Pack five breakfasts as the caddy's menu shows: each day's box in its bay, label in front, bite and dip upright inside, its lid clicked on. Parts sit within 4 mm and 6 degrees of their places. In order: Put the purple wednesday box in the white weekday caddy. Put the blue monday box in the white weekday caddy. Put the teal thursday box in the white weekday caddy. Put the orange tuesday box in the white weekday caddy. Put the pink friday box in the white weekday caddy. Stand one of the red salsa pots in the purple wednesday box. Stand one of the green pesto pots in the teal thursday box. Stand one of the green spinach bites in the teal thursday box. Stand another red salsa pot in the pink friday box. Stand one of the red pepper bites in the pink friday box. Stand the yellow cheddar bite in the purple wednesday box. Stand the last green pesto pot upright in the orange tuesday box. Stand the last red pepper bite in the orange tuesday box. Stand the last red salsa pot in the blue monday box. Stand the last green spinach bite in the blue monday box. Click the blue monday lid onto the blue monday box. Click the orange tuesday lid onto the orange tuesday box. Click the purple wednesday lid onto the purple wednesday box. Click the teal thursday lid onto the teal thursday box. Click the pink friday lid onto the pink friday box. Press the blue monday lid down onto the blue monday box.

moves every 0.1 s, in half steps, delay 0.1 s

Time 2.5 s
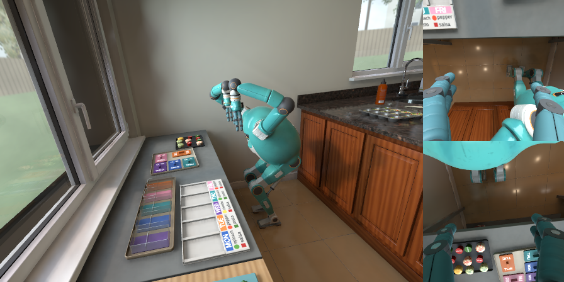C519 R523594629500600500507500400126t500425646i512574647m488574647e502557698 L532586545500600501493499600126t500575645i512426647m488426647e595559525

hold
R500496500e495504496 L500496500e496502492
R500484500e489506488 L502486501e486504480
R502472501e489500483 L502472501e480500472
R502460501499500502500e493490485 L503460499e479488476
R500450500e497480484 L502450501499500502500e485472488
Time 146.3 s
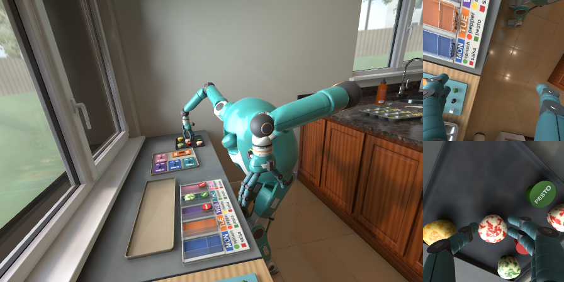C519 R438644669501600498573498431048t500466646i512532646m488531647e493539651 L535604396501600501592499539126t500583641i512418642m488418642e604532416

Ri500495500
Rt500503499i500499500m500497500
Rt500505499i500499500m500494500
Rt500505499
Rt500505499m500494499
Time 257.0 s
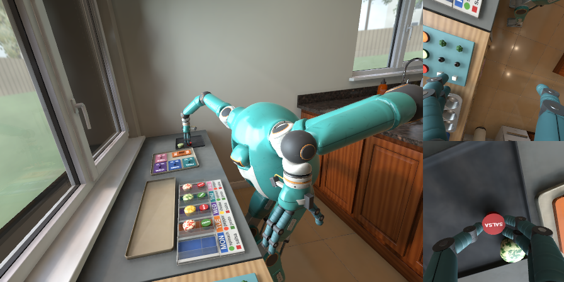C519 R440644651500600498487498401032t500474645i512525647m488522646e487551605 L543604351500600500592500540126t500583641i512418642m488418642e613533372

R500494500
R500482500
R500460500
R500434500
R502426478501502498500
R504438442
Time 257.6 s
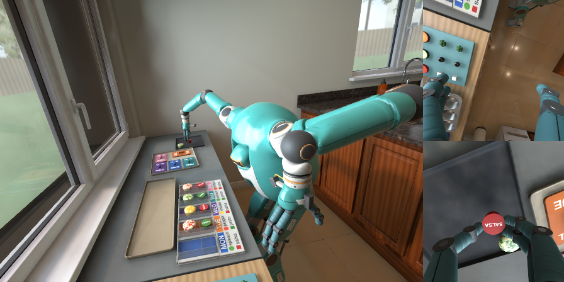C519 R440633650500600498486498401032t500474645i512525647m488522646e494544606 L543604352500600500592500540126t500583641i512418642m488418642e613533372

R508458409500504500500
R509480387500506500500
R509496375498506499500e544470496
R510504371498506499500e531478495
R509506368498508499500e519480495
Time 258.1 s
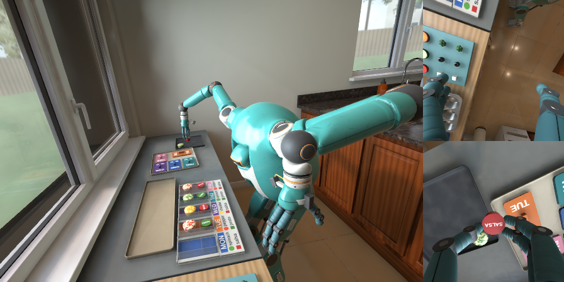C519 R441626622500600498482498402032t500474645i512525647m488522646e507534605 L544604351500600500592499540126t500583641i512418642m488418642e613533372

R512506367499508497500
R511504369498508499500
R512506370498508499500
R511506372498506499500
R511506372498506499500
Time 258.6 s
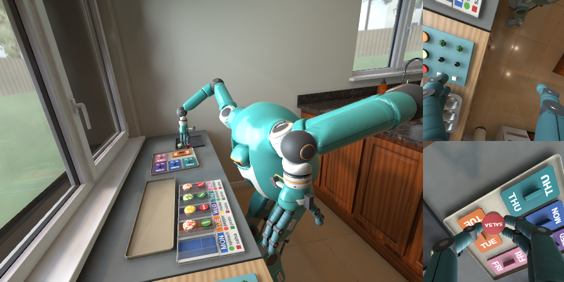C519 R444627586500600498475498403032t500474645i512525647m488522646e506531604 L544604351500600500592499540126t500583641i512418642m488418642e613532372

R509504372500508500500
R509504372500508500500
R510506373498508499500
R511506372498508499500
R511504372500508500500
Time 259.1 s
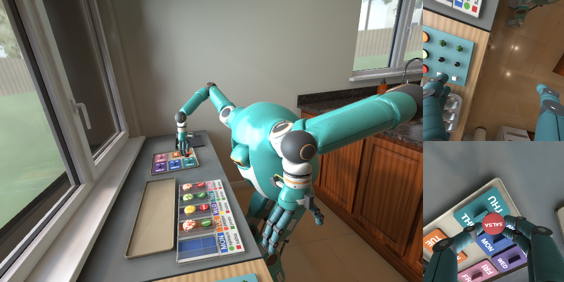C519 R446629550500600498469498405032t500474645i512525647m488522646e488542603 L544604351500600500592500540126t500583641i512418642m488418642e613532372

R513502373500508500500
R515502374498508499500e394582451
R518502373498508499500e393580426
R522502373499508502500e396572405
R525502373499508502500
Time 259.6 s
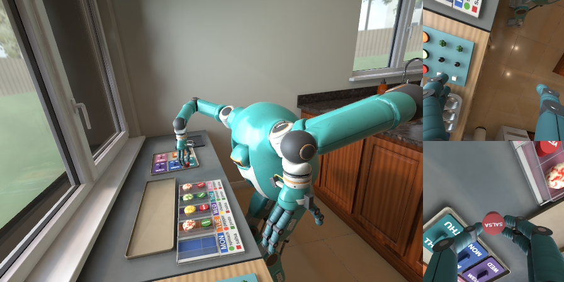C519 R450629515500600498462498407032t500474645i512525647m488522646e459564587 L543604352500600500592500540126t500583641i512418642m488418642e613532372

R528502372498508499500
R532502372498508499500
R532500372498506499500
R535500374498506499500
R535500374498506499500e475516359
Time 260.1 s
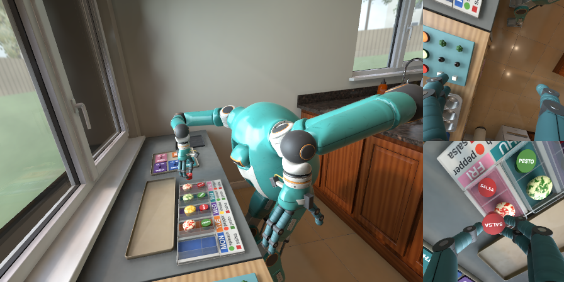C519 R458630480500600498456498410032t500474645i512525647m488522646e441577550 L543604351500600500592500540126t500583641i512418642m488418642e613532372

R535500374500508500500
R535500374500508500500
R535500374497506501500
R535500374497506501500
R535498374498506499500
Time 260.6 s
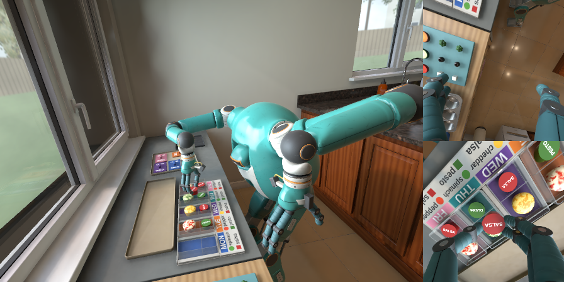C519 R467630445499600498450498413032t500474645i512525647m488522646e443578512 L543604351500600500592500540126t500583641i512418642m488418642e613532372

R535500374498506499500
R535500374498508499500
R535500374498508499500
R535500374497506501500e577480390
R534502385497504501500e584478403
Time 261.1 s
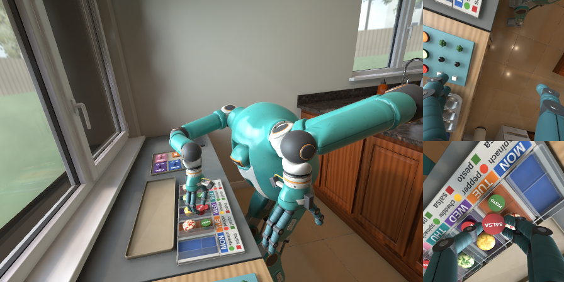C519 R477630411500600499444499417032t500474645i512525647m488522646e460576480 L543604351500600500592499540126t500583641i512418642m488418642e613533372

R528504403497504501500
R519508430497504501500
R509510458
R502508480
R501506491498500499500
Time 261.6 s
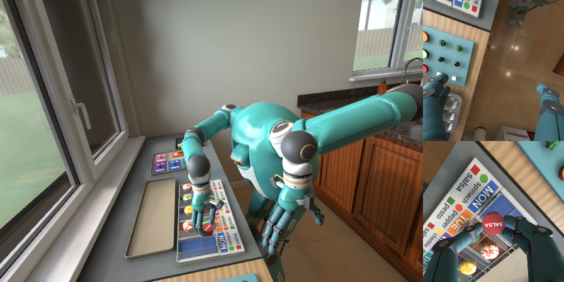C519 R482632391499600498442498419032t500474645i512525647m488522646e475574466 L544604351500600500592499540126t500583641i512418642m488418642e613532372

hold
R501502498
hold
hold
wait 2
R499512497
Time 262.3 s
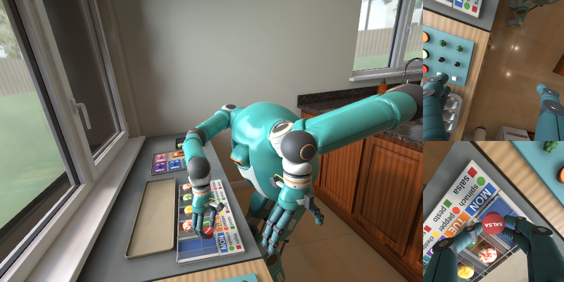C519 R482632390499600498442498419032t500474645i512525647m488522646e476574466 L543604351500600500592500540126t500583641i512418642m488418642e613532372

R499524495
R499530495502500501500
R499528497
R501526498
R500520500
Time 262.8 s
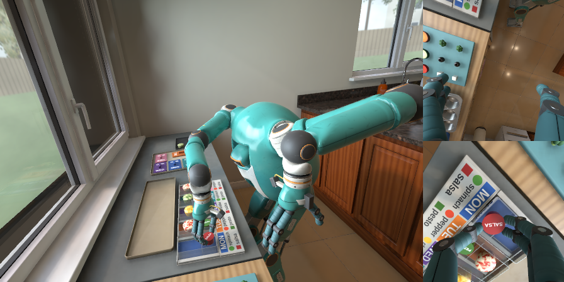C519 R482640389499600499442498419032t500474645i512525647m488522646e479578465 L543604351500600500592500540126t500583641i512418642m488418642e613532372

R500512500t500503499
Ri500496499m500499499
R500500500
hold
Rt500502500i500497500
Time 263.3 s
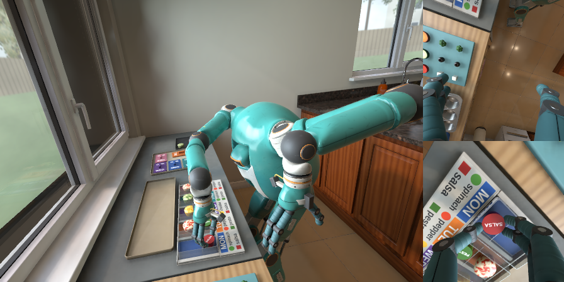C519 R482641389499600498442498419032t500474645i512525647m488522646e479579465 L543604351500600500592500540126t500583641i512418642m488418642e613532372

Rt500501500i500499500
Rt500499500i500501500m500501500
Rt500498500i500502500m500502501
hold
Rm500501500
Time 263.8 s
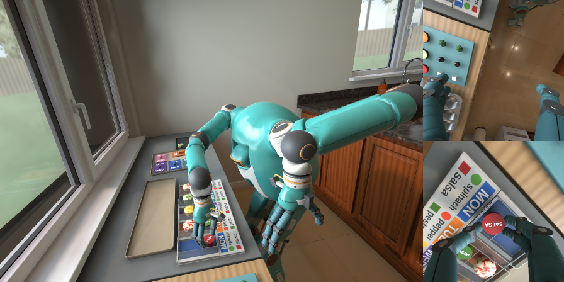C519 R482641389499600498442498419036t500472646i512527647m488523646e479579465 L543604351500600500592500540126t500583641i512418642m488418642e613532372

hold
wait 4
R500492500
R500486500
R500482500m500502501
R500484500m500503501
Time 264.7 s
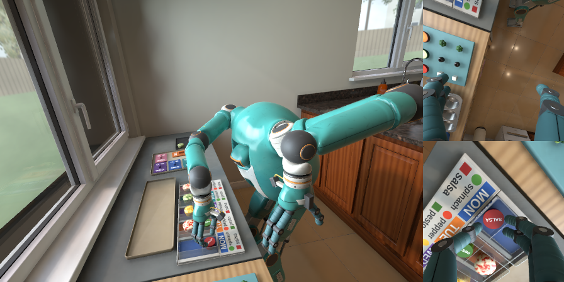C519 R482639389499600498442498419036t500472646i512527647m488523646e478577465 L543604351500600500592500540126t500583641i512418642m488418642e613532372

R500490500
Rm500502500
hold
Rt500504500i500495500m500495500
Rt500512500i500487500m500488500
Rt500510500i500491500m500492500
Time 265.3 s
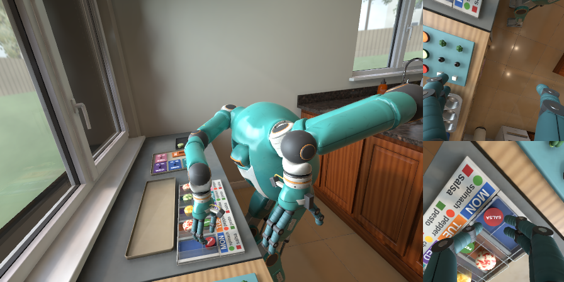C519 R482637389499600498442498419030t500476646i512523647m488522647e478577465 L543604351500600500592500540126t500583641i512418642m488418642e613532372

Rt500504499i500496499m500497499
Rt500503500i500496499m500497500
Rt500502499
Rt500505499i500495499m500496499
Rt500502500i500498500m500498500
Rt500502500i500499500m500498500
Rt500500501m500500501
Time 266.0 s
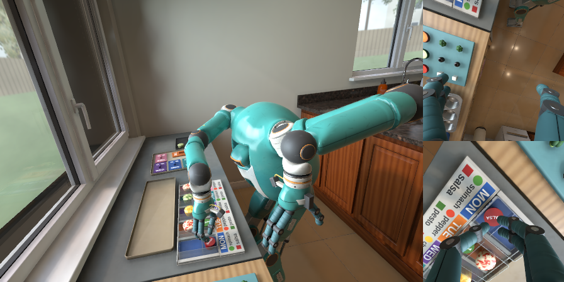C519 R482637389499600498442498419013t500485645i512514646m488514647e478577465 L543604351500600500592500540126t500583641i512418642m488418642e613532372

Rt500502500i500498500m500498500
R505502496t500500501i500500501m500501500
R509506493m500501500
R509510493t500499500i500501500m500501500
R506514494
R504514498
R501510498
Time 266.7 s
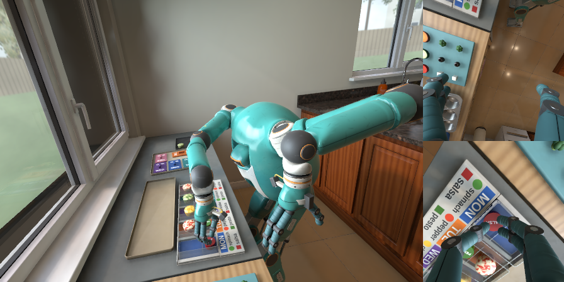C519 R484640388499600498442498419013t500485645i512514646m488515647e481578463 L543604351500600500592500540126t500583641i512418642m488418642e613532372

hold
hold
R498504503
R496504507
R493502508t500499501
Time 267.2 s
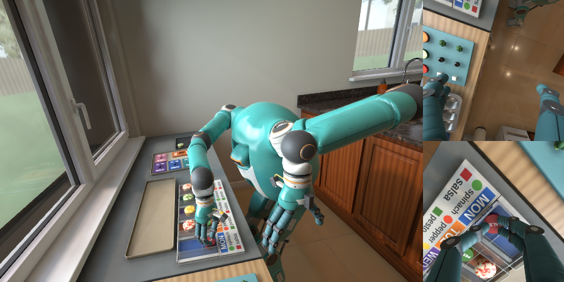C519 R484640388499600498442498419012t500485645i512514646m488515646e480578464 L544604351500600500592500540126t500583641i512418642m488418642e613532372

R494502506
R497502505
hold
R499496502t500498501
R500488500
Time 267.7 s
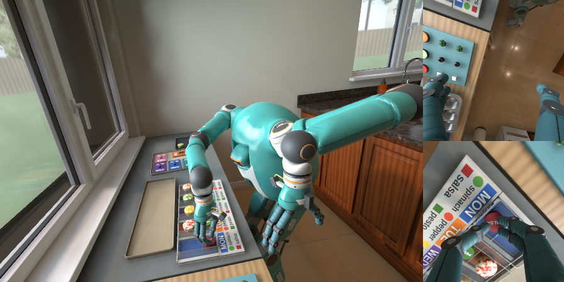C519 R483640389499600498442498419012t500485645i512514646m488515646e479579465 L544604352500600500592500540126t500583641i512418642m488418642e613532372

R498472499t500499500
R500460500
R500466500t500501499
R500480500
R500488500
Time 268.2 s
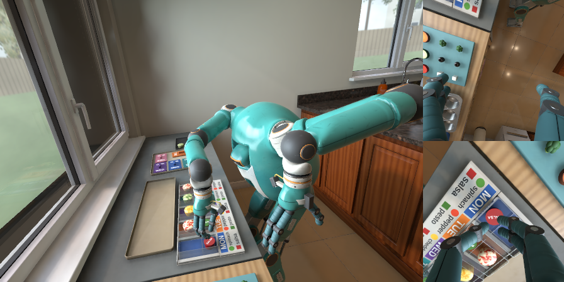C519 R483633389499600498442498419013t500484645i512514646m488515647e478575465 L543604352500600500592500540126t500583641i512418642m488418642e613532372

R500494500
hold
hold
R500500500
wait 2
R501512498e500498500
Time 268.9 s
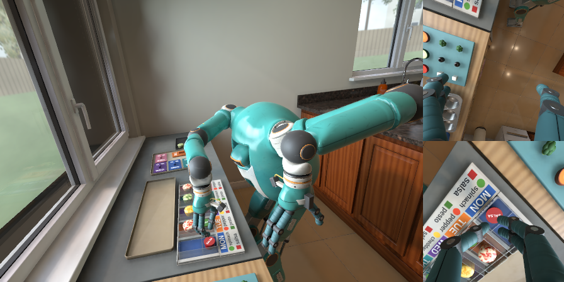C519 R483632389499600498442498419013t500485645i512514646m488515647e478574465 L543604351500600500592500540126t500583641i512418642m488418642e613532372

R502524497
R501532494
R501536494
R502530497
R501518498
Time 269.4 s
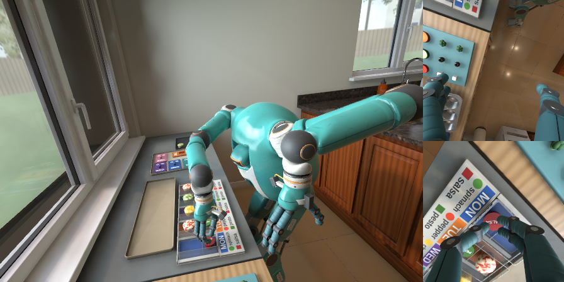C519 R484639388499600498442498419013t500485645i512514646m488515647e480577464 L543604351500600500592500540126t500583641i512418642m488418642e613533372

R500510500
hold
hold
R498504503t500499501
R499504506
R499504506m500499500
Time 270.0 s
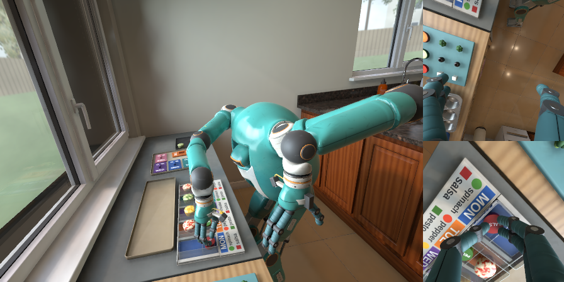C519 R484640388499600498442498419012t500485645i512514646m488515646e479578464 L544604351500600500592500540126t500583641i512418642m488418642e613532372

R499504506
hold
R498502503
R499496502t500497501
R497488501
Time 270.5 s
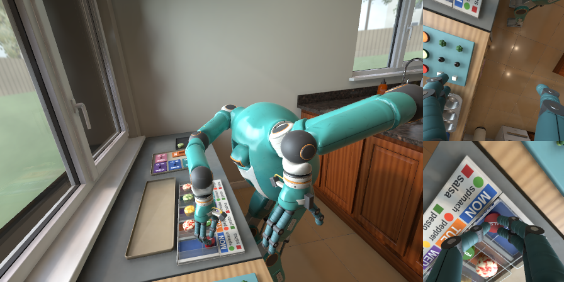C519 R483640389499600498442498419012t500485645i512514646m488514646e478578465 L544604352500600500592500540126t500583641i512418642m488418642e613533372

R498472499m500501500
R500460500t500501500
R502466501
R500478500
R500490500
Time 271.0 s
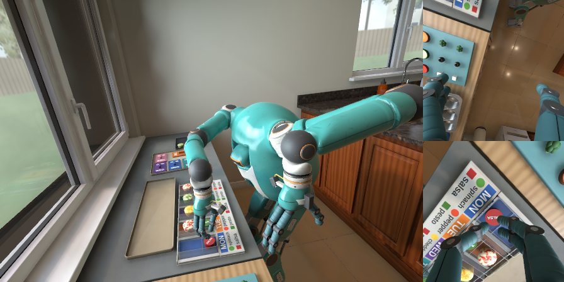C519 R483633389499600498442498419013t500484646i512514646m488515646e477574465 L543604352500600500592500540126t500583641i512418642m488418642e613533372

R500494500
hold
hold
hold
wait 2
R497500512
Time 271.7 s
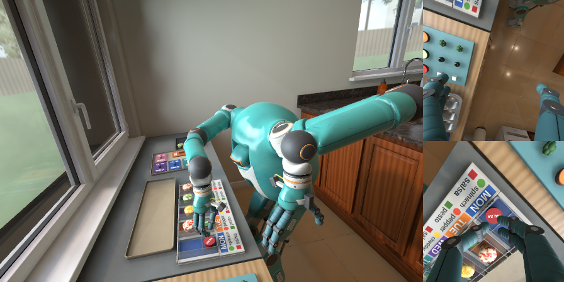C519 R483632389499600498442498419013t500485646i512514646m488515646e477574465 L543604351500600500592500540126t500583641i512418642m488418642e613533372

R491500530t500496500i500504500m500504500
R483500555t500487500i500513500m500512500
R478500580499500502500t500479500i500521500m500520500e418508570
R472500605t500481500i500519500m500519500e409508590
R468500623e411514605
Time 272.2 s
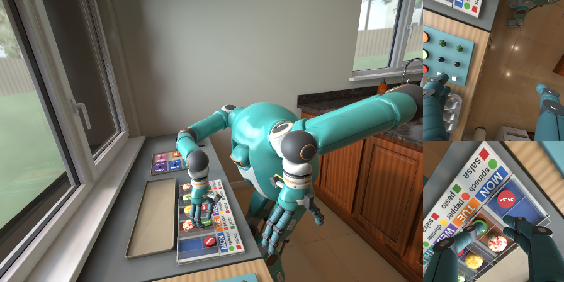C519 R479632407498600497442496419047t500467646i512531647m488531647e459576480 L543604351500600500592500540126t500583641i512418642m488418642e613533372

R465500628501498498500e423514613
R465500628e436510615
R467500629
R466502631
R464500630502498501500
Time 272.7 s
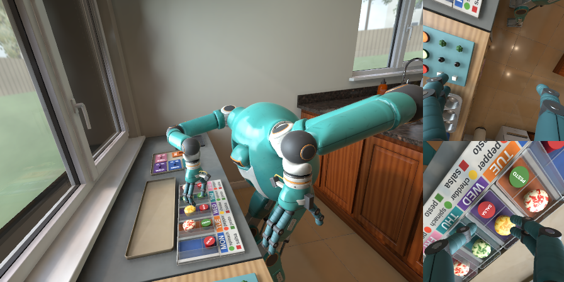C519 R470632442499600497442497418058t500462646i512537646m488537646e443579513 L543604351500600500592500540126t500583641i512418642m488418642e613533372

R465500628
R468500628
R468500628e503482639
R465500628
R465500628502498501500
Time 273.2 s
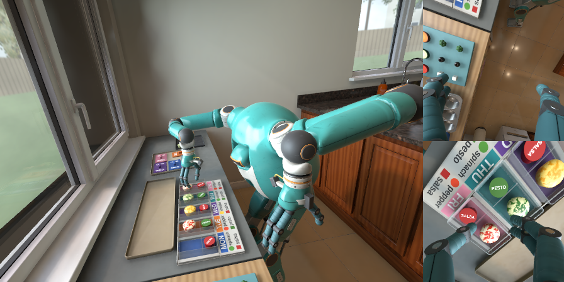C519 R461632478498600497443497418058t500462646i512537646m488537646e442577552 L543604351500600500592500540126t500583641i512418642m488418642e613532372

R468502628
R468500628
R468500628501500498500
R470500629501498498500
R470500629
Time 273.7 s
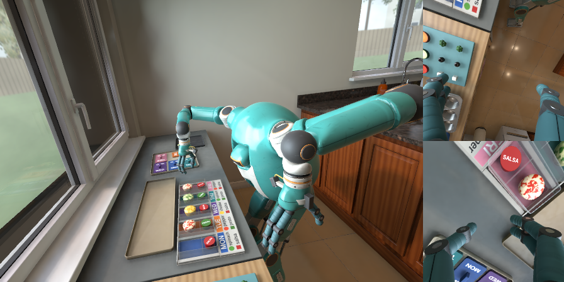C519 R452632513499600497444497417058t500462646i512537646m488537646e461564589 L543604352500600500592500540126t500583641i512418642m488418642e613532372

R471500627
R471500627
R471498630
R471498630500498500500
R472500628e573446511
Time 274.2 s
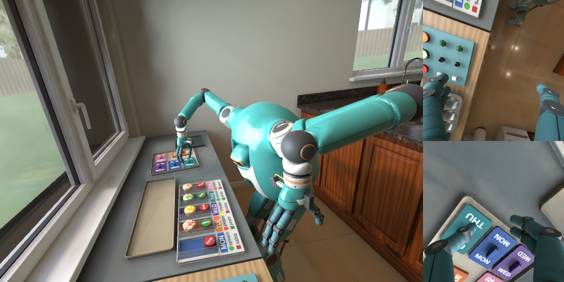C519 R445632549499600497445497417058t500462646i512537646m488537646e489541603 L544604351500600500592500540126t500583641i512418642m488418642e613532372

R472500628e559464507
R471500627
R471500630502498501500
R471500630
R472500628500498500500
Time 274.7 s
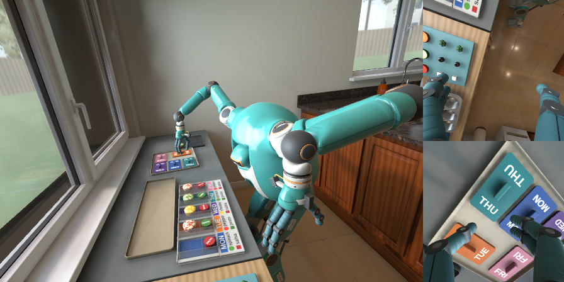C519 R437632585499600497445497416058t500462646i512537646m488537646e500534604 L544604351500600500592500540126t500583641i512418642m488418642e613533372

R472502628
R472502628
R471500630502498501500
R472500628
R472502625502498501500
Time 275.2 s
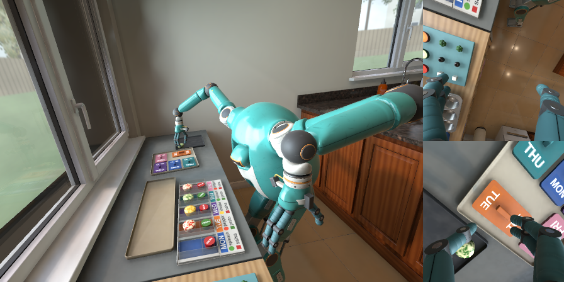C519 R431632621499600497446497416058t500462646i512537646m488537646e495539605 L543604351500600500592500540126t500583641i512418642m488418642e613533372

R474502613
R480500593502498501500
R485500563
R492500537
R496500519
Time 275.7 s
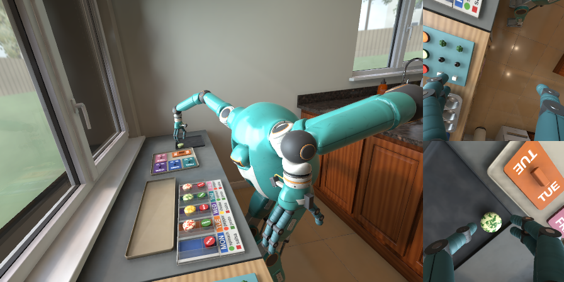C519 R426632642499600497447497415058t500462646i512537646m488537646e485549604 L543604352500600500592500540126t500583641i512418642m488418642e613533372

R499500509
hold
hold
hold
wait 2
R499508502
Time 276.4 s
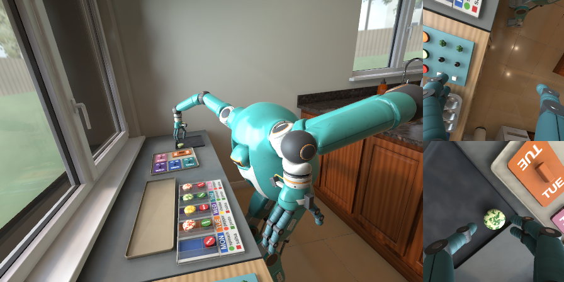C519 R426632644499600498447498415058t500462646i512537646m488537646e485550604 L543604351500600500592500540126t500583641i512418642m488418642e613533372

R497518501
R496532500
R496540500
R497536501499500502500
R500530500
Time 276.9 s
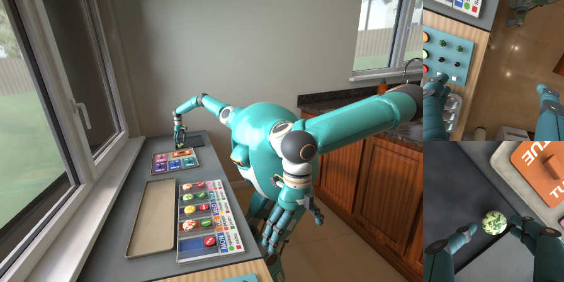C519 R425640644499600498448497415058t500462646i512537646m488537646e482554603 L543604351500600500592500540126t500583641i512418642m488418642e613533372

R500524500
R500520500
hold
hold
hold
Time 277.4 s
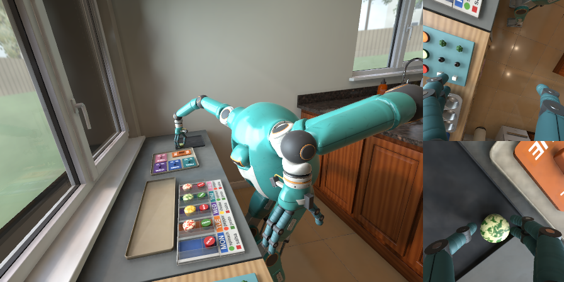C519 R425644644498600498448497415058t500462646i512537646m488537646e481556603 L543604351500600500592500540126t500583641i512418642m488418642e613533372

R500500500t500505500i500492500m500492500
Ri500490500m500490500
Rt500505500i500495500m500495500
Rt500506500i500495500m500495500
Rt500503499i500499500m500499500
Rt500504498i500497499m500496499
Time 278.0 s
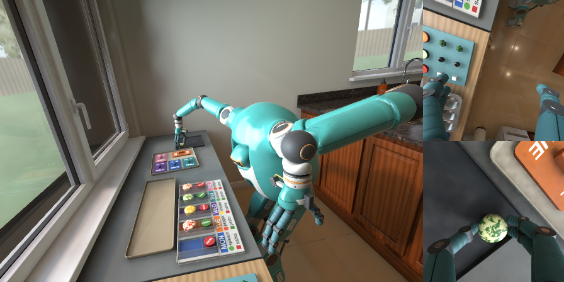C519 R425644644498600498448497415046t500467646i512529647m488531647e481556603 L543604351500600500592500540126t500583641i512418642m488418642e613533372

Rt500503499
Rt500505499i500497499m500494499
Ri500498500
hold
hold
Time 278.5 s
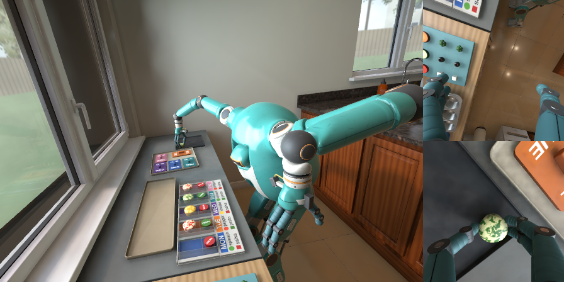C519 R425644644498600498448497415044t500468645i512527646m488530647e481556603 L543604351500600500592500540126t500583641i512418642m488418642e613533372

R500486500
R500468500
R501442498501500498500
R502424489501498498500
R508430456500492500500
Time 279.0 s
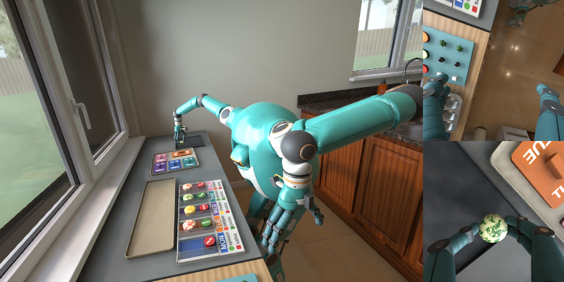C519 R425635643499600498448498415044t500468645i512527646m488530647e485550604 L543604352500600500592500540126t500583641i512418642m488418642e613533372

R514452418500484500500
R520474388501478498500e559452507
R522490373500474500500
R522500366500472500500
R524504366500474500500
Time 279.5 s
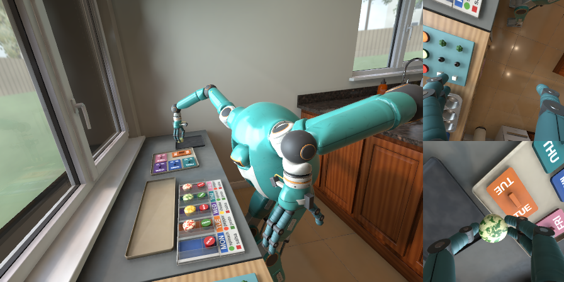C519 R429626617499600499464498407044t500468645i512527646m488530647e499537605 L544604351500600500592500540126t500583641i512418642m488418642e613532372

R526504364498474499500
R526502367498474499500
R523502367498474499500
R523504367499472497500
R524504366499472497500
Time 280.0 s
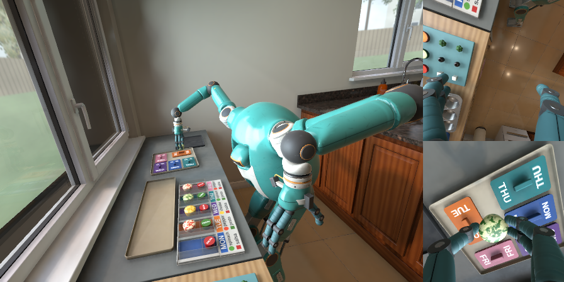C519 R435627580499600499488499401044t500468645i512527646m488530647e498536604 L544604351500600500592500540126t500583641i512418642m488418642e613532372

R526502367498474499500
R523502367498474499500
R522502369500474500500
R522502369500474500500
R522502369498474499500
